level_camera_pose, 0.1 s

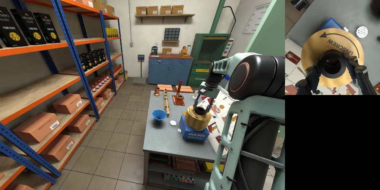R 386 430 478, 0 100 -1, -76 0 65, 52. Base. Head 12 33. Camera 1467, 0 55 84, 100 0 0
R597607369500600499424500565052 B500500500 E500500

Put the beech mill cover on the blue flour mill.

R597609369500600499424500565043
